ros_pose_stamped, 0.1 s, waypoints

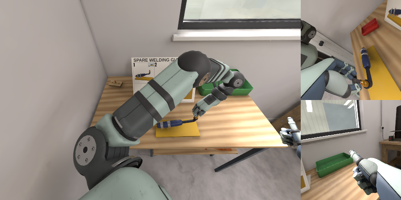R 596 -64 1070, 9 86 -51, 100 -6 7, 0, tips 55 80 67, 19 34 50, 5 31 48, -10 29 45. L 496 175 1013, 1 -1 -100, 97 -23 2, 19, tips 13 -24 105, 20 -55 105, 5 -55 105, -8 -34 56. Base. Head 52 49. Camera 104 59 1488, 41 52 -75, 78 -62 0
right_pose: {position: {x: 0.5963, y: -0.0645, z: 1.0703}, orientation: {x: -0.621, y: -0.607, z: -0.382, w: 0.315}}
right_gripper: {position: 0.0000}
right_thumb: {thumb_x: 0.0547, thumb_y: 0.0800, thumb_z: 0.0674}
right_index: {index_x: 0.0192, index_y: 0.0338, index_z: 0.0496}
right_middle: {middle_x: 0.0045, middle_y: 0.0307, middle_z: 0.0481}
right_ring: {ring_x: -0.0097, ring_y: 0.0286, ring_z: 0.0449}
left_pose: {position: {x: 0.4962, y: 0.1752, z: 1.0127}, orientation: {x: 0.784, y: 0.621, z: 0.004, w: 0.007}}
left_gripper: {position: 0.0186}
left_thumb: {thumb_x: 0.0127, thumb_y: -0.0236, thumb_z: 0.1046}
left_index: {index_x: 0.0200, index_y: -0.0549, index_z: 0.1050}
left_middle: {middle_x: 0.0055, middle_y: -0.0547, middle_z: 0.1051}
left_ring: {ring_x: -0.0082, ring_y: -0.0340, ring_z: 0.0556}
base: {forward: 0.0000, left: 0.0000, turn_left: 0.000}
head: {pan: 0.900, tilt: 0.849}

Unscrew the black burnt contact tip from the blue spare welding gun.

right_pose: {position: {x: 0.5964, y: -0.0632, z: 1.0702}, orientation: {x: -0.619, y: -0.608, z: -0.382, w: 0.320}}
right_gripper: {position: 0.0008}
right_thumb: {thumb_x: 0.0541, thumb_y: 0.0803, thumb_z: 0.0675}
right_index: {index_x: 0.0196, index_y: 0.0374, index_z: 0.0472}
right_middle: {middle_x: 0.0044, middle_y: 0.0355, middle_z: 0.0450}
right_ring: {ring_x: -0.0099, ring_y: 0.0310, ring_z: 0.0415}
left_pose: {position: {x: 0.4959, y: 0.1755, z: 1.0122}, orientation: {x: 0.780, y: 0.626, z: 0.003, w: 0.006}}
left_gripper: {position: 0.0194}
left_thumb: {thumb_x: 0.0122, thumb_y: -0.0229, thumb_z: 0.1051}
left_index: {index_x: 0.0200, index_y: -0.0556, index_z: 0.1057}
left_middle: {middle_x: 0.0055, middle_y: -0.0548, middle_z: 0.1050}
left_ring: {ring_x: -0.0082, ring_y: -0.0340, ring_z: 0.0557}
base: {forward: 0.0002, left: 0.0001, turn_left: 0.000}
head: {pan: 0.889, tilt: 0.847}
